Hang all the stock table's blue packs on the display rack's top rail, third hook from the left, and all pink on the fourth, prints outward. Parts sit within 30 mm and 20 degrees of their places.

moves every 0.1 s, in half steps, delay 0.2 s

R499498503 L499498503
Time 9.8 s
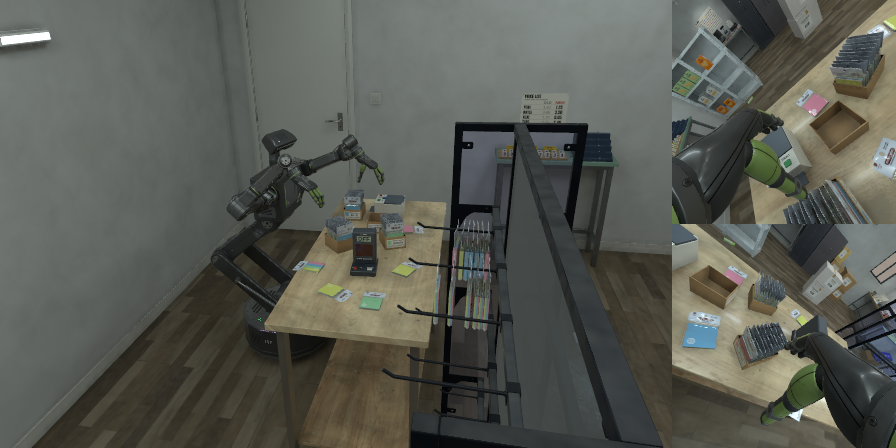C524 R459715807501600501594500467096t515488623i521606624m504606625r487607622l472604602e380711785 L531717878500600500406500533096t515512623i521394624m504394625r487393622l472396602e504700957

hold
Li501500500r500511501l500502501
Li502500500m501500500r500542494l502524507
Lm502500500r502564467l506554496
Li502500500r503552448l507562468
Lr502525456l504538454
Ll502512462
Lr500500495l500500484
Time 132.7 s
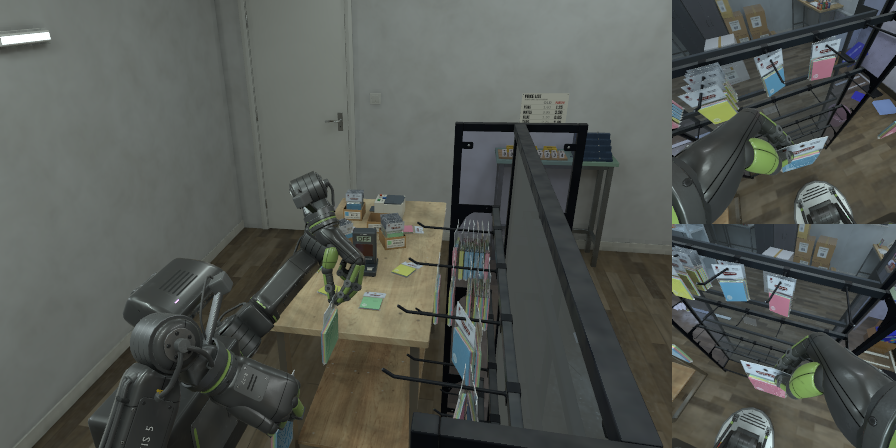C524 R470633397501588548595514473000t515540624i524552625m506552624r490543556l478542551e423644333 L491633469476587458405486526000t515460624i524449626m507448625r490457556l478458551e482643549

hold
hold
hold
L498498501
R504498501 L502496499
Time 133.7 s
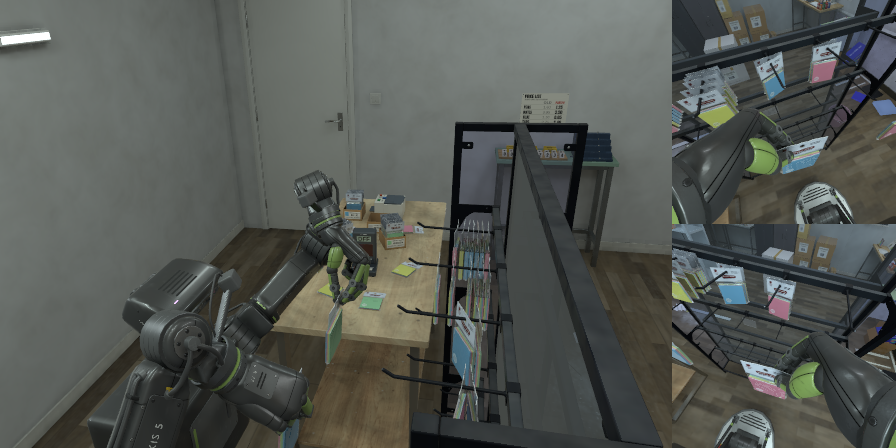C524 R476632398501587548595514474000t515540624i524552625m506552624r490543556l478542551e428642336 L496631467476588458405486526000t515460624i524449626m507448625r490457556l478458551e484642545

R569476516 L554476479
R567476517 L552476477
R562478516 L548478479499498498500
R551482513499500498500 L541482483
R536486509 L528486488
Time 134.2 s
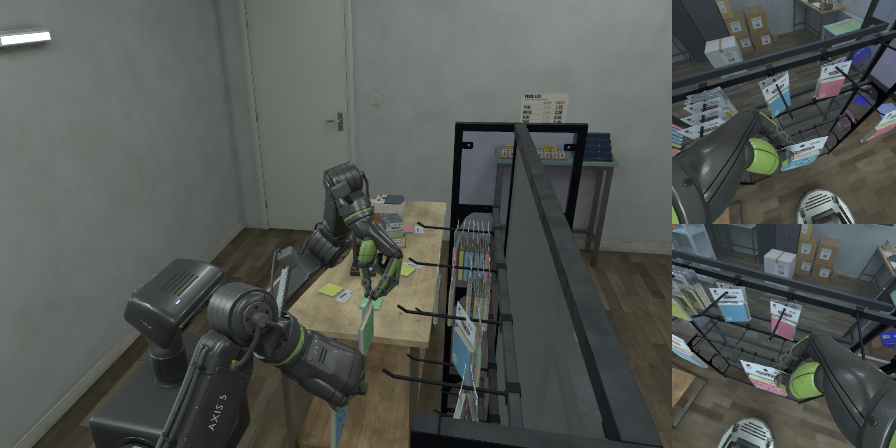C524 R496626402500587548596514475000t515540624i524552625m506552624r490543556l478542551e440637347 L511625461475588458404485526000t515460624i524449626m507448625r490457556l478458551e487638535

R516492504 L511490495
hold
hold
Rt501511497m500497499
hold
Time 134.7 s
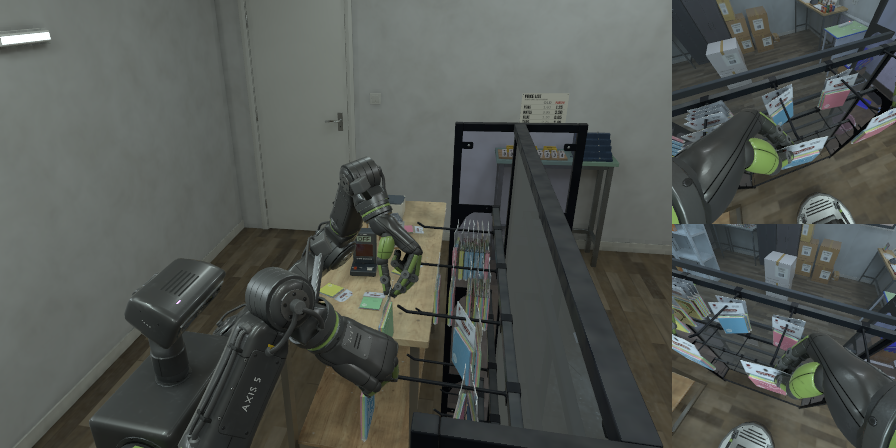C524 R503624404500588548596514475000t515540624i524552625m506552624r490543556l478542551e443636350 L517623459476588458404486525000t515460624i524449626m507448625r490457556l478458551e488637532

hold
hold
R506506498 L507506496498500501500e501502502
R516512498 L514512490
R520514497e503506497 L518514491
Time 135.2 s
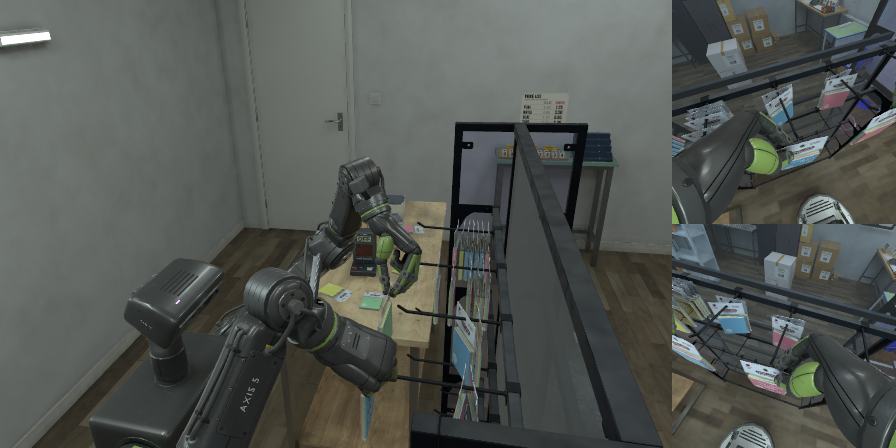C524 R503624404500588548596514475000t515541624i524552625m506553625r490543556l478542551e443636350 L517623459476587458404486525000t515460624i524449626m507448625r490457556l478458551e488637532

R517512495 L517512493
R513510494 L514512496
R511512495 L512512497
R513512494502500499500t501510496m499494497 L515510496t503489496i499503498m499506497
R513510494 L515510496
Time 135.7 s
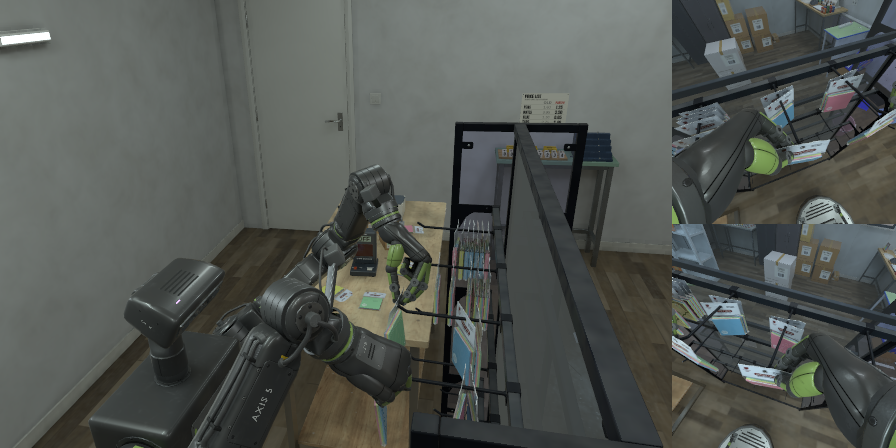C524 R508628402500588548596514475000t514541624i523551625m506554626r490543556l478542551e444638349 L522627457476587457404486525000t515460624i523449625m507448625r490457556l478458551e490639532

R507506496 L508506498
hold
hold
Li499506498
hold
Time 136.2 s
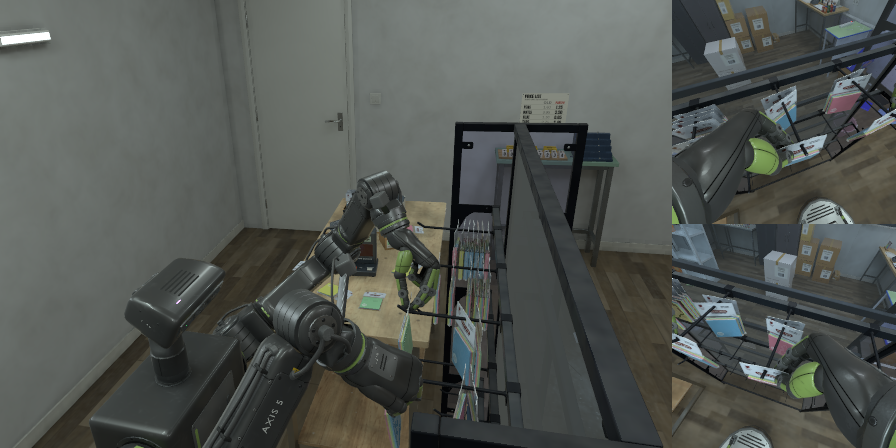C524 R511630401500587549596514475000t514540624i524552625m506553625r490543556l478542551e445639349 L525629457476587457404486525000t515460624i524448625m506448625r490457556l478458551e491640531

hold
hold
hold
hold
hold
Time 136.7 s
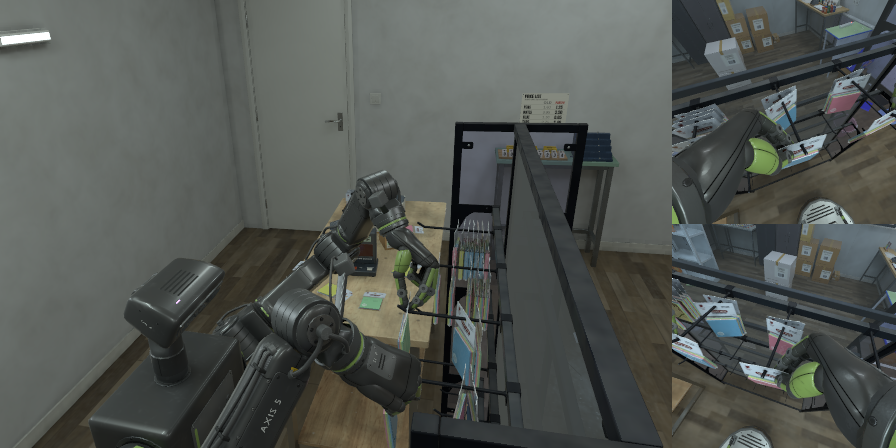C524 R511630401500587549596514475000t514540624i523552625m505553625r490543556l478542551e445639349 L525629457476587457404486525000t516460624i524448625m506449625r490457556l478458551e491640531

L498498501
R503500497 L504502499499498498500
R511502495498504499500 L510504497499494498500
R521502492496516493500 L522502496498484494500
R529500492495526489500 L529500494499474488500
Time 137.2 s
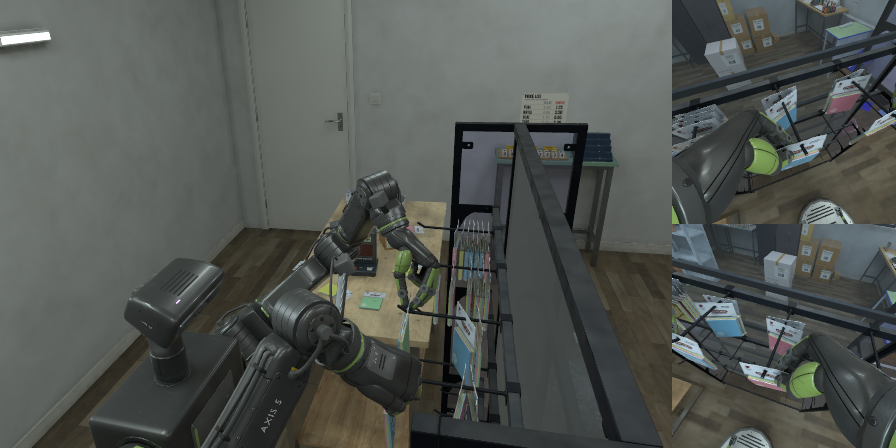C524 R511630401500587549596514475000t514540624i523552625m505553625r490543556l478542551e445639349 L526630456477587457404487524000t516460624i524448625m506449625r490457556l478458551e491640531

R533500491495530489500 L531500492500470485500
R535500492495528489500 L532500489501472487500
R541500489498516492500 L540500487500482492500
R546500487499506496500 L546500487
R550502486t503510496 L550502486
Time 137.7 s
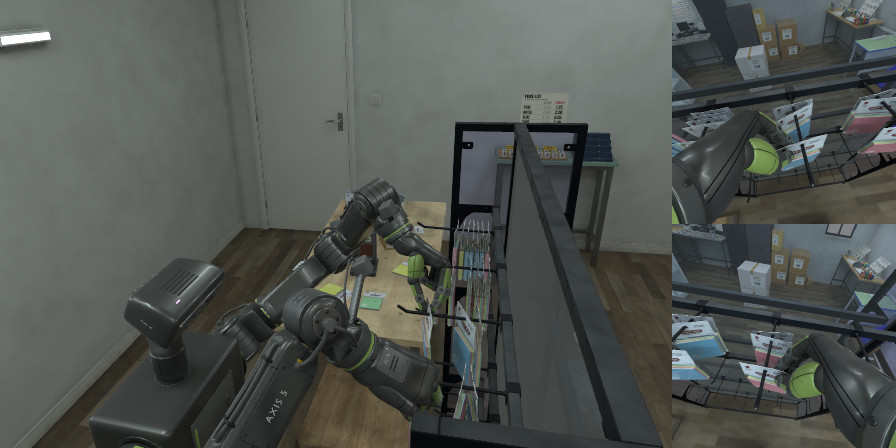C524 R521631399518589543588504453000t514540624i523552625m505553625r490543556l478542551e447638352 L535630454496588453400496502000t516460624i524448625m506449625r490457556l478458551e491639529

R548502487 L548502487
R538500487 L537500490e503496474
R525498491e509496518 L525498493
R509498495 L510496497
L499496498
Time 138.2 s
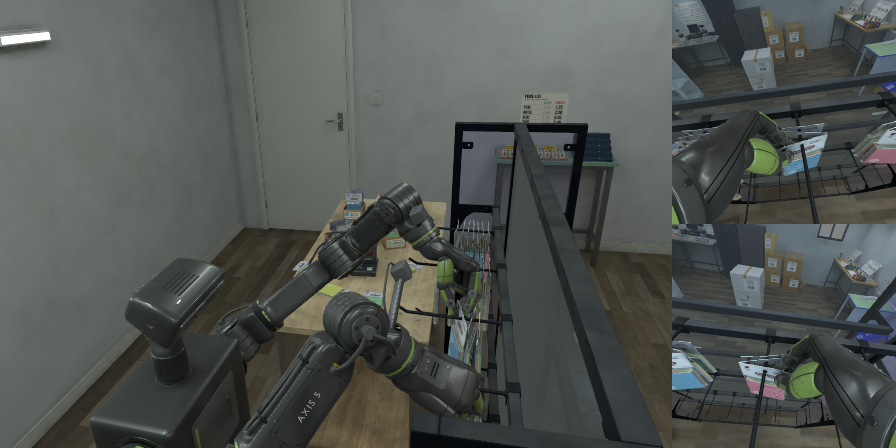C524 R534632395519588543588504453000t515540624i523551625m506553625r490543556l478542551e451638357 L548631451496588453400496501000t516460624i524449625m506448625r490457556l478458551e493638522

R498498499 L498498499
hold
Lt501489496
hold
hold
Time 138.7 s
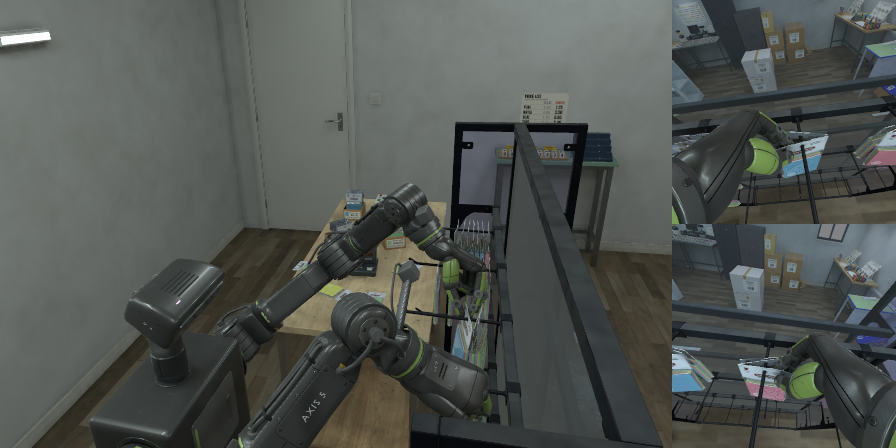C524 R535632395520588543588503453000t515540624i523551625m505553625r490543556l478542551e451638358 L550631451497588453400497501000t516460624i524448625m506448625r490457556l478458551e493638521

R497498497
hold
hold
hold
R493498498t501505498i500498499m500497498 L494498500t501495498i499502499m500502498
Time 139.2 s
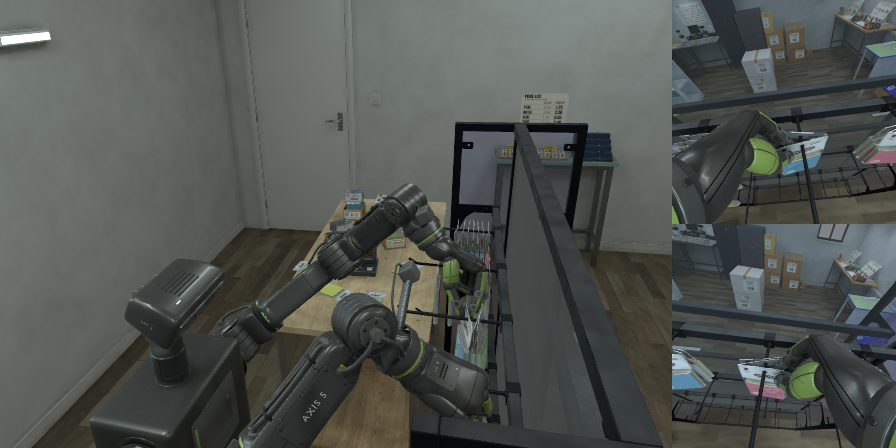C524 R535632395520588543588503453000t515540624i523551625m506553625r490543556l478542551e451638358 L550631451497588453400497501000t515460624i524448625m506448625r490457556l478458551e493638521

R489498499t499500500i500500501m500499500 L490498501t500499500i500501500m500501500
R488498501t500498500i500502500m500502500 L488498501t500502500i500498500m500498500
R487496499t500496500i500504500m500505500 L488496501t500504500i500496500m500496500
R488490495t500491500i500511499m500511500r500499502l500499501 L491490507t500510500i501489500m500488500r500501502l500501501
R489482491m500509500r501496503l501497503 L495482514i500489500m500490500r501503503l501502505
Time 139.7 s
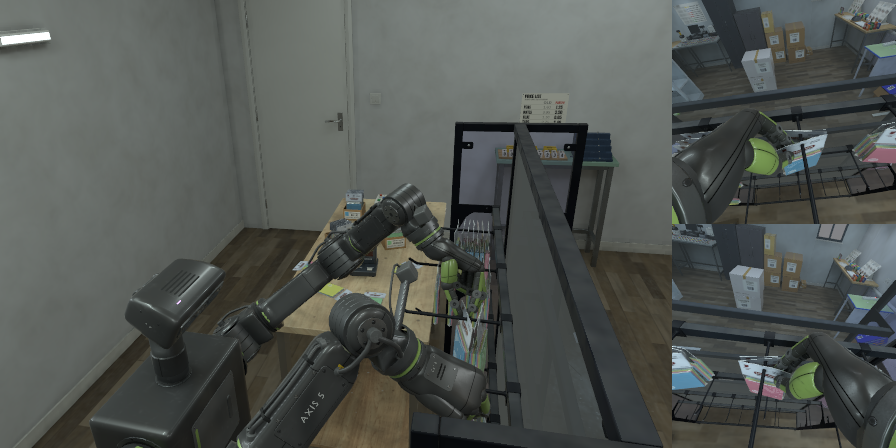C524 R534632395520588542588503452000t515538624i524553626m506554625r490543556l478542551e451638357 L548631451497588453400497500000t515462624i524447626m506447625r490457556l478458551e493638523

R485474483t500495500r500499505l501498505 L496474522t500505500i500493500r500501505l500501503
R474472482501498502500r500499503 L489472528r500501503l501502505
R442478491501494504500m501500500r500501505l500500502 L455478533501506504500r500499505l500501504
R408488505501490504500r500499505l500500502 L421486538500512506500r500501505
R392494513501488504500r500499505 L403494539500516506500r500501505
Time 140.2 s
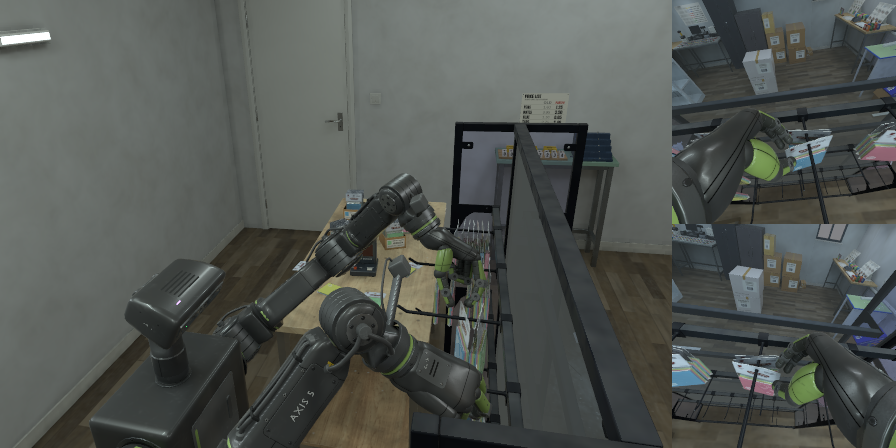C524 R530627392518588543588504454018t515530624i524564625m506564625r490541561l479539556e447636355 L546626456496588453400496501019t515470624i524436625m506436625r490459561l478460556e491637525

R390498516504486505500r500500502e457508456 L398498536502516506500r500500502l501500501e482510557
R392506513504486507500r500500501l501500502e455510456 L400506529502514506500r500500501l501500501e481508551
R392512509502488508500 L401512523502514506500e482512547
R396518506502490506500 L400518515500514506500e484514542
R397520503502490506500l500500501 L399522511500512508500
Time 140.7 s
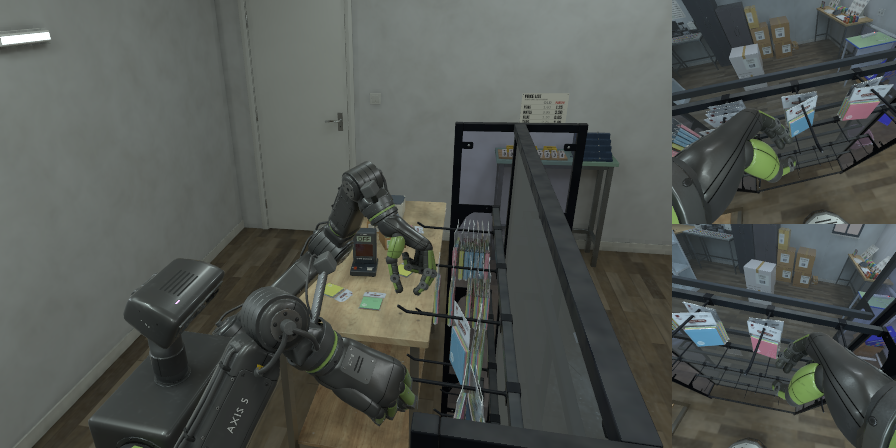C524 R501627395510588546593509464018t515530624i524564625m507563625r490540566l479539558e435639342 L520626465486588455401492514019t515470624i524436625m506436625r490460566l479461559e486640540

R402518504504490505500 L405522507502512506500
R412516503504490505500 L417518506502512506500
R432512502502492506500 L435514505501508504500
R453508503501494504500 L454510504501506504500
R474504503 L476504502
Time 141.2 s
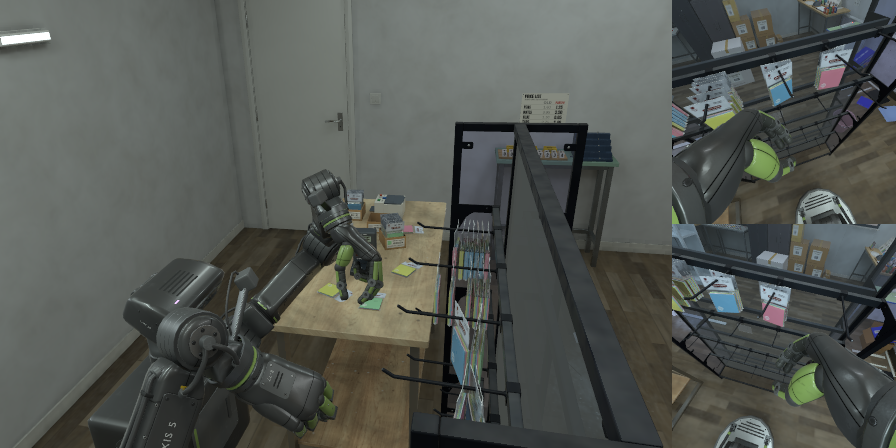C524 R476632395503588548595513471018t515530624i524564625m507563625r490540566l479539559e425644334 L496632468477587457404487524019t515470624i524436625m506436625r490460566l479461559e482643548

L492500502
hold
hold
hold
hold
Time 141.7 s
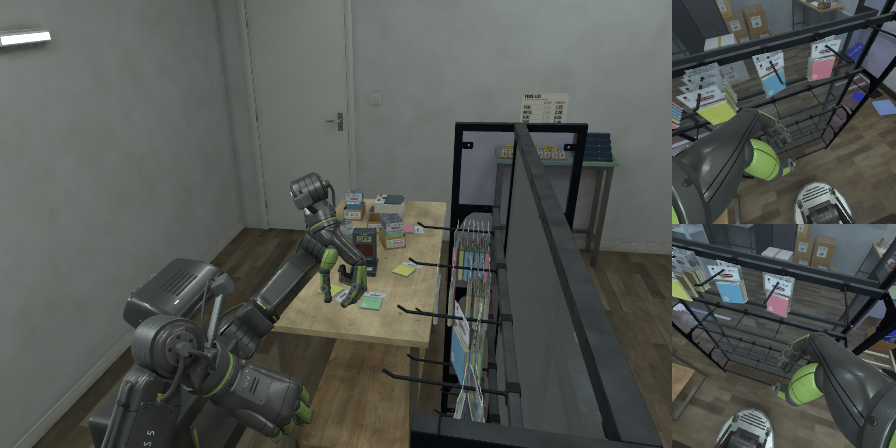C524 R471633396501587549595514473018t515530624i524564625m507563625r490540566l479539559e424645333 L492633469476587458404486526019t515470624i524436625m506436625r490460566l479461559e482643549

R497498503
R497498503
R497498503
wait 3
B498503500
B496507501
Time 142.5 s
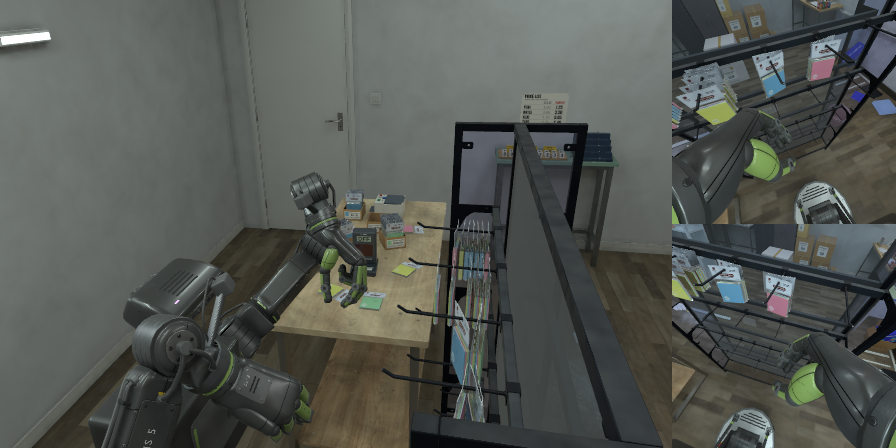C524 R471633396501587549595514473018t515530624i524564625m507563625r490540566l479539559e424645333 L491633469475587458405486526019t515470624i524436625m506436625r490460566l479461559e482643549

B492512501
B489517501
B486522502
B483526503
B480531503
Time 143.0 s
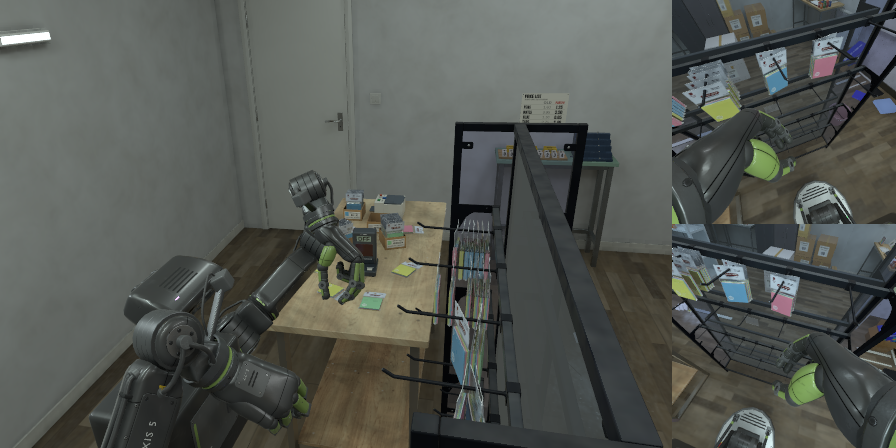C524 R469633402501587549595514474018t515530624i524564625m507563625r490540566l479539559e422644341 L489633475476587458404486526019t515470624i524436625m506436625r490460566l479461559e479643557

B477535502
B475539503
B472543504
B470546504
B468549504
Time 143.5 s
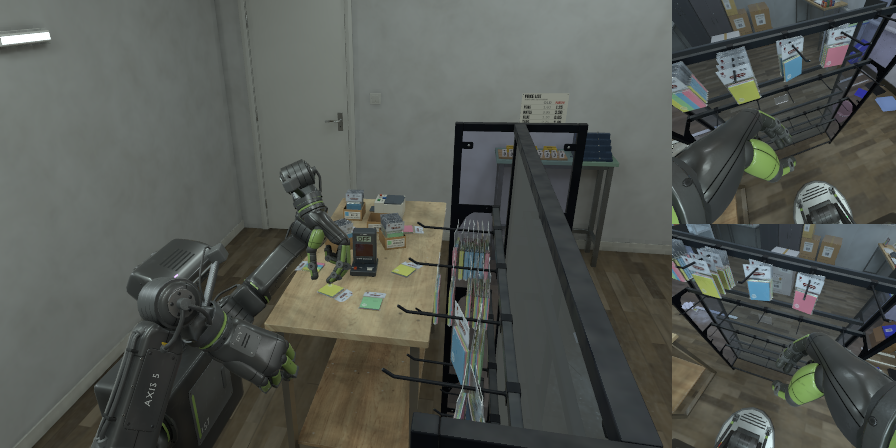C524 R463633424500587549596514475018t515530624i524564625m507563625r490540566l479539559e416644364 L482633497476587458404486525019t515470624i524436625m506436625r490460566l479461559e471643581

B466553504
B464555504
B462557505
B461559505
B461561505
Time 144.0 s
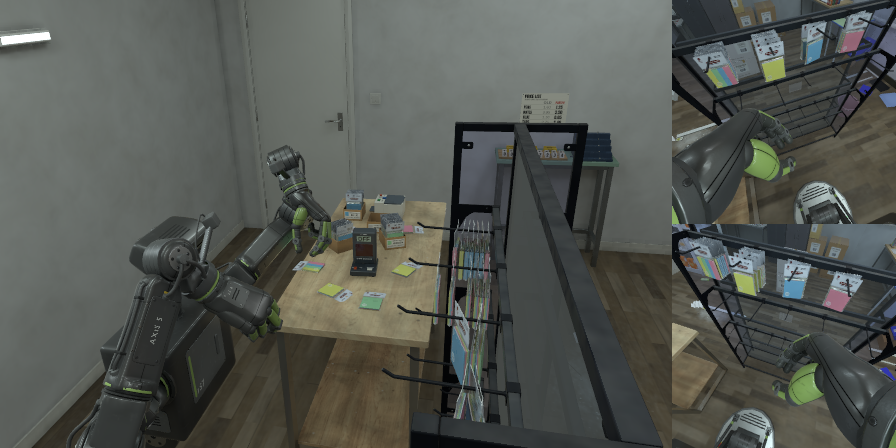C524 R453633457499587549596514476018t515530624i524564625m507563625r490540566l479539559e407645396 L471633530477587457404486523019t515470624i524436625m506436625r490460566l479461559e458643614

B461561505
B460562506
B459562505
B459562505
B460562505
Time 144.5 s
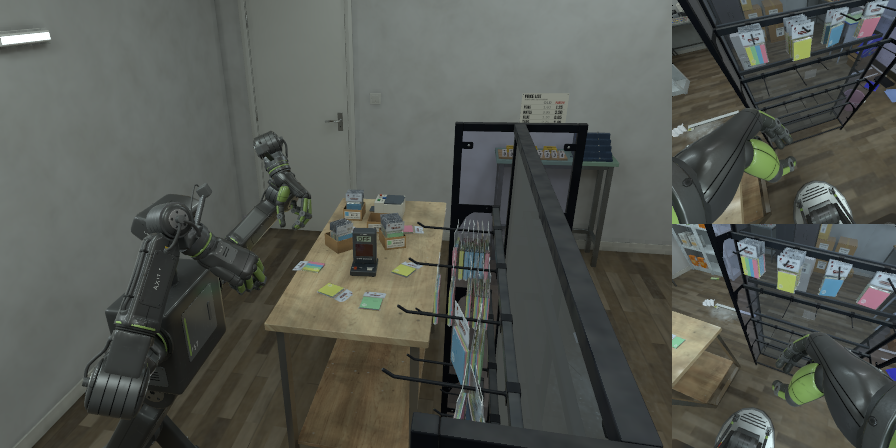C524 R441633496498587549597514478018t515530624i524564625m507563625r490540566l479539559e396645434 L458633570478587457403486521019t515470624i524436625m506436625r490460566l479461559e443643653

B461560505
B462559505
B462557505
B464555505
B466552504
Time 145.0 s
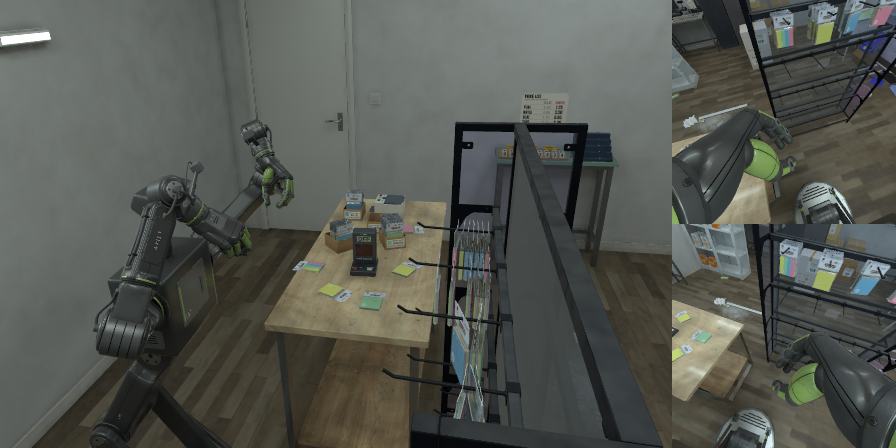C524 R428633534498587549597514480018t515530624i524564625m507563625r490540566l479539559e384645471 L443633608478587456403486519019t515470624i524436625m506436625r490460566l479461559e427643691

B468550504
B470547504
B471544504
B474539503
B477535503
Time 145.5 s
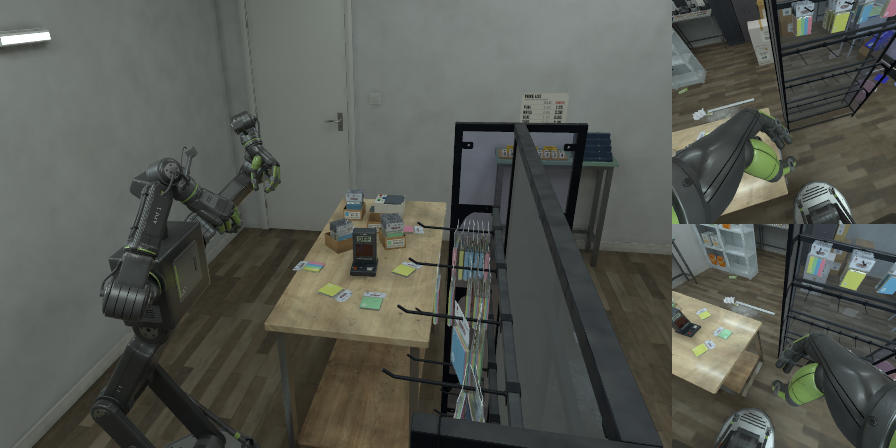C524 R417633566497587549597514481018t515530624i524564625m507563625r490540566l479539559e374645501 L431633640479587456403486518019t515470624i524436625m506436625r490460566l479461559e414643721

B480531503
B483527502
B486522502
B489517502
B492512501
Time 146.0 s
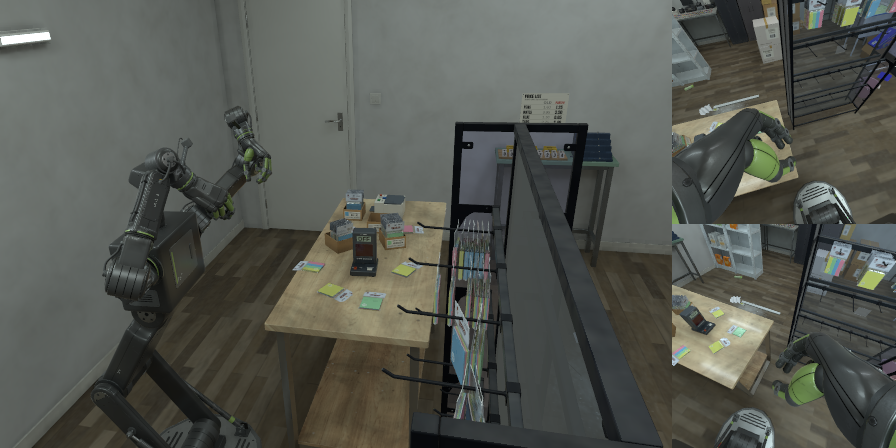C524 R409633586496587548597514482018t515530624i524564625m507563625r490540566l479539559e368645519 L422633660480587456402486517019t515470624i524436625m506436625r490460566l479461559e405643739

B495508500
hold
B499504501
B499508501
B498515501
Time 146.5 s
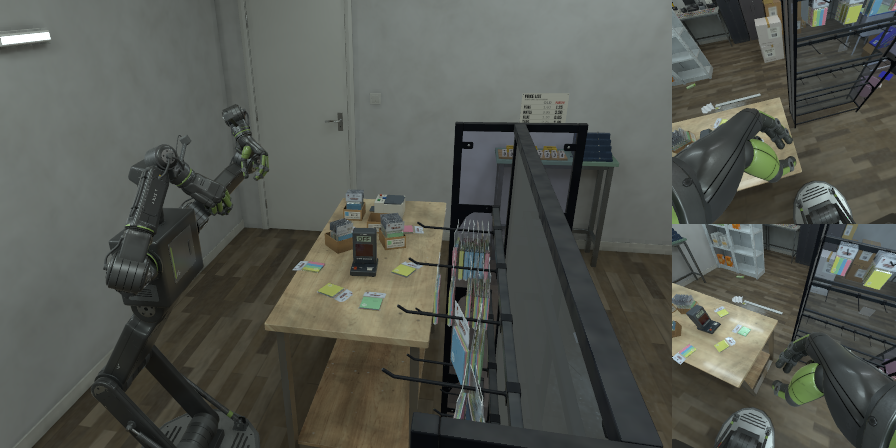C524 R407633591496587548598514483018t515530624i524564625m507563625r490540566l479539559e367645524 L420633665480587456402486517019t515470624i524436625m506436625r490460566l479461559e403643744

B497521502
B496527503
B496532504
B495537504
B494542505
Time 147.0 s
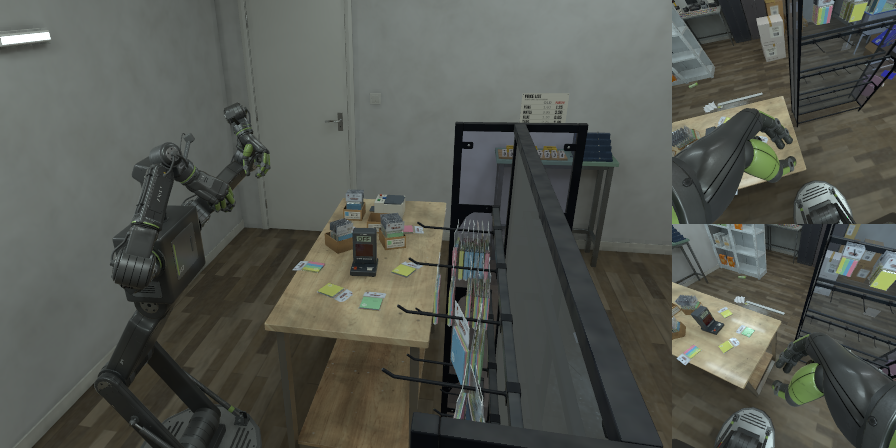C524 R408633602496587549598514484018t515530624i524564625m507563625r490540566l479539559e368644536 L420633676480587456402486516019t515470624i524436625m506436625r490460566l479461559e402643757

B493546505
B493550506
B492554506
B492557506
B491560506
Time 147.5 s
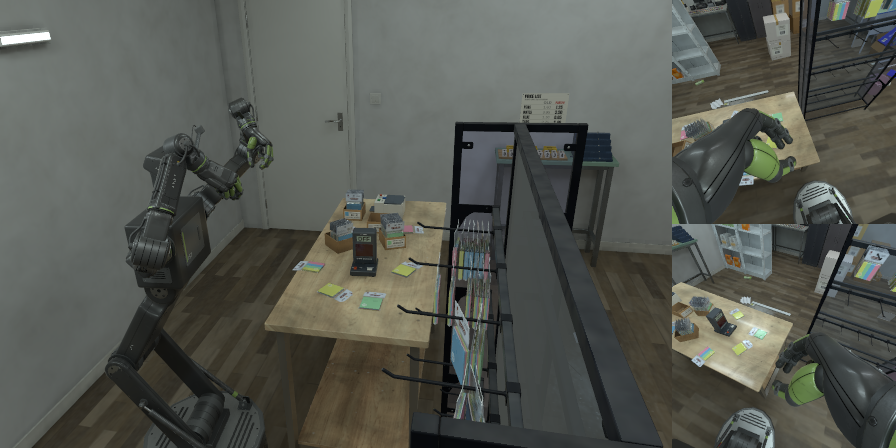C524 R409633628495587549598514485018t515530624i524564625m507563625r490540566l479539559e371644563 L420633702481587455402486514019t515470624i524436625m506436625r490460566l479461559e401643784

B491562507
B491563507
B491565507
B491565507
B491565508
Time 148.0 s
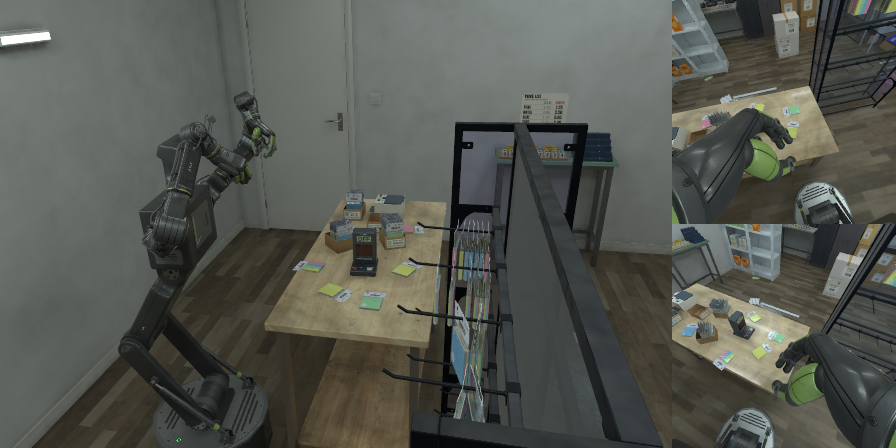C524 R410633663494587548598514488018t515530624i524564625m507563625r490540566l479539559e373645598 L419633738482587455402486511019t515470624i524436625m506436625r490460566l479461559e398643820

B490564507
B490563507
B491561507
B492559507
B492557506
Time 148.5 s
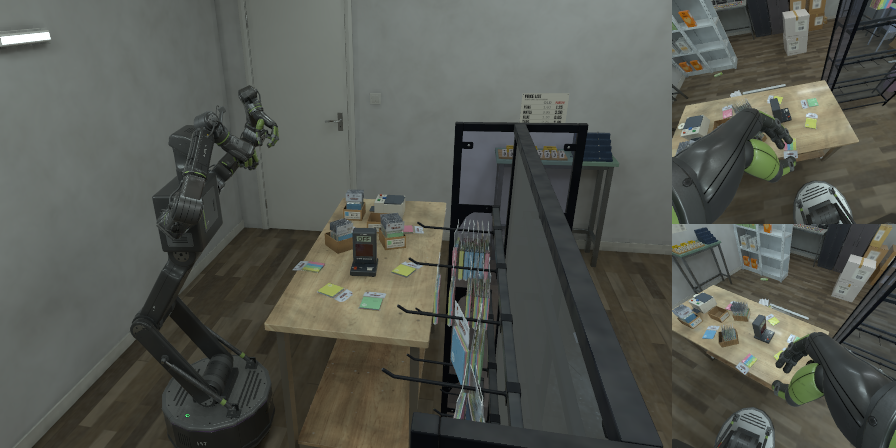C524 R410633701492587548599514491018t515530624i524564625m507563625r490540566l479539559e375645634 L417633776483587454401486509019t515470624i524436625m506436625r490460566l479461559e394643856

B492554506
B493549505
B494545505
B494540505
B495536504
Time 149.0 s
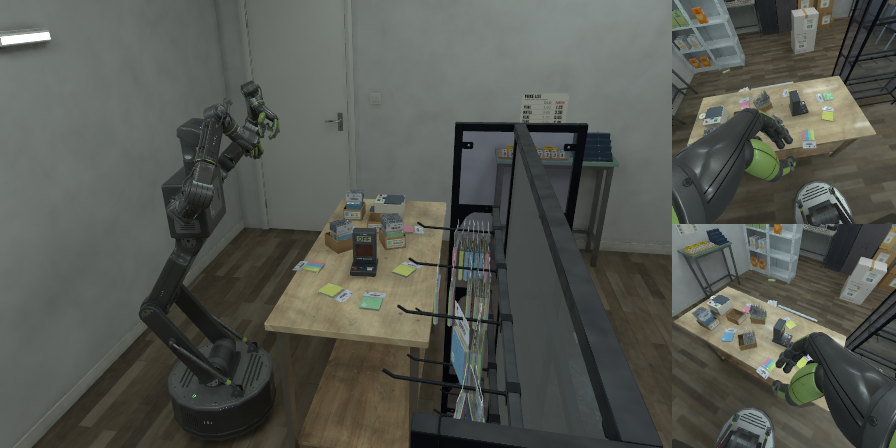C524 R410633733491587548599514493018t515530624i524564625m507563625r490540566l479539559e376645663 L415633808484587454401486507019t515470624i524436625m506436625r490460566l479461559e390643886

B496531503
B497526503
B497519502
B498514501
B499508501
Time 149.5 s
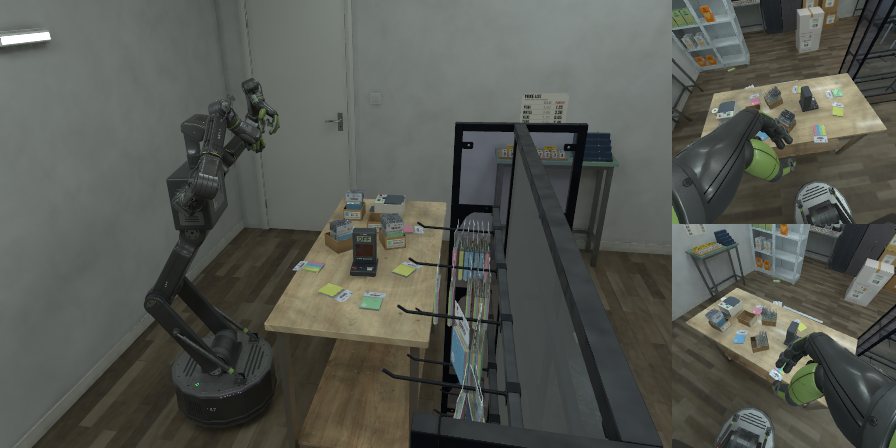C524 R409633751490587548599514494018t515530624i524564625m507563625r490540566l479539559e376645679 L414633826485587453401486505019t515470624i524436625m506436625r490460566l479461559e387643903

hold
hold
R514506503500506502500 L518504499498492500500
R533514516500512506500 L540510506496484502500
R556522531500518508500 L567518513492476504500
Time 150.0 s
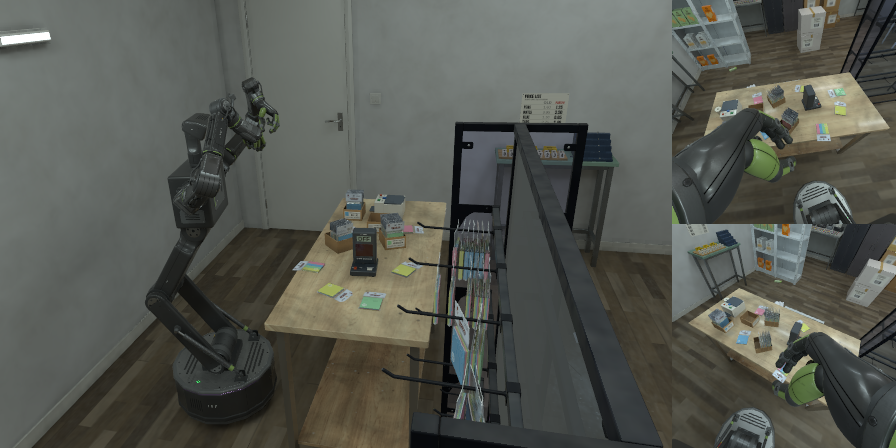C524 R409633753491587548599514494018t515530624i524564625m507563625r490540566l479539559e377644682 L414633828485587453401486505019t515470624i524436625m506436625r490460566l479461559e387643905

R572528540501524510500 L587526518490468505500
R582540544499528512500 L601536523490462505500
R586550546499530510500 L605544525492460504500
R584556546498532508500 L604550529494458502500e512518501
R580560546496532506500 L600554531496458502500e510518501
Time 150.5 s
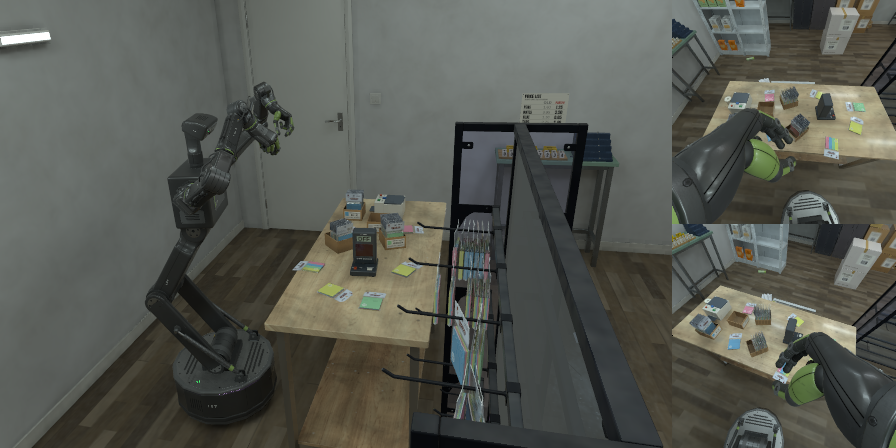C524 R428642762492587549594523474018t515530624i524564625m507563625r490540566l479539559e387643691 L436640832496583444404481479018t515470624i524436625m506436625r490460566l479461559e391649905

R574564546496532504500 L594558537496458502500
R573568548496532502500e541502554 L592564539498458500500
R571572548494530500500e539502556 L588568544500458500500
R565576549494528498500 L584572546502460500500
R559580549494528494500 L577576548504460498500
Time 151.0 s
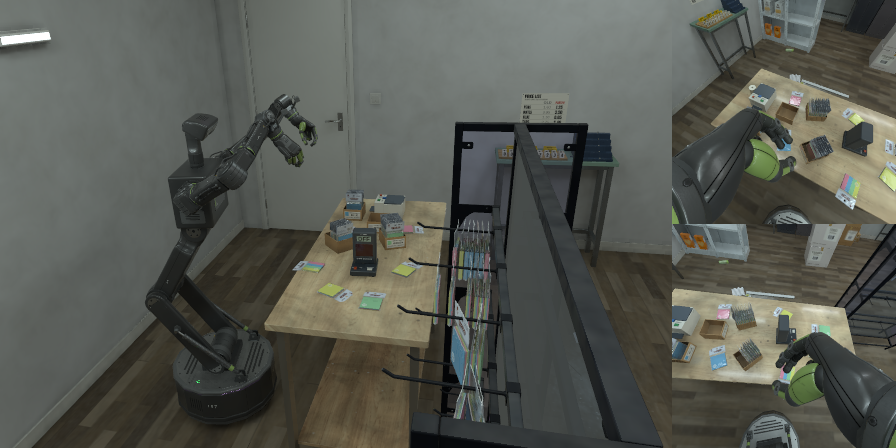C524 R450660775502588547580526447018t515530624i524564625m507563625r490540566l479539559e399644705 L465657842515581444420477445018t515470624i524436625m506436625r490460566l479461559e395654905

R555584551492528492500 L571580550506460498500
R549584554493526490500 L563582553508462496500
R543586556493524488500 L557586557510464495500e516526495
R535586560493522484500 L551588559512466493500e514526495
R531588564495520482500e526532583 L547590560514466493500e520530493
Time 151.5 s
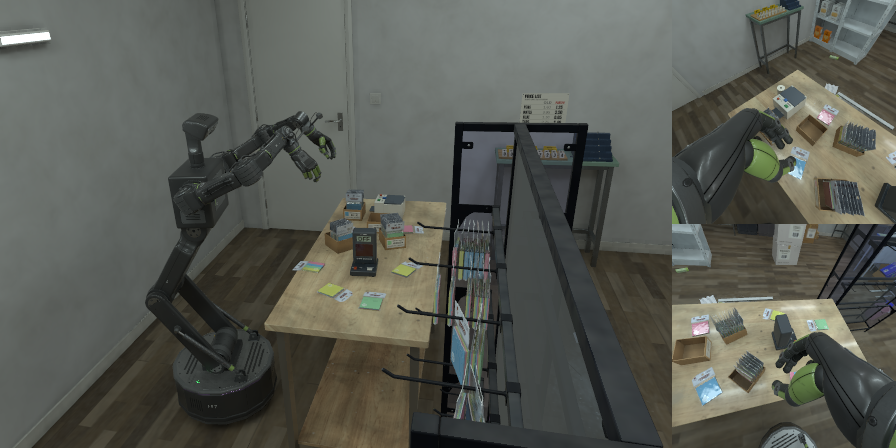C524 R467683790518591538565518427018t515530624i524564625m507563625r490540566l479539559e409650723 L486679857534583456444480419018t515470624i524436625m506436625r490460566l479461559e400662904

R523586567495518480500e522534583 L539592560516468493500e517532489
R515586567497514476500e520546585 L533594560518470493500
R511590556497510478500e521574565 L525596559518474493500
R510588536499506484500e522596543 L517592551514480493500
R510582507501504490500e517594511 L510584540508488496500
